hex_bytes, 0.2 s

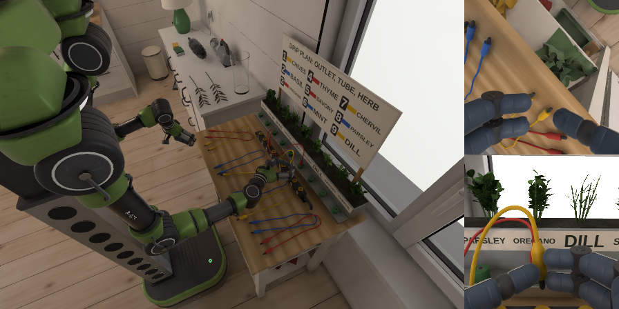R 182 763 562, 92 5 38, 38 -10 -92, 3, tips 0 -10 128, 12 10 131, -12 10 131. L -268 765 718, 49 87 -3, -76 44 48, 18, tips 0 18 129, 12 -17 131, -12 -17 131. Base. Camera 1608, -7 77 64, 100 9 0

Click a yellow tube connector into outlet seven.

97B7FD7588447C5847FFF80080D7F38007F27F58007F27F4800800800800800800DA0800800800800800800800800800800800800
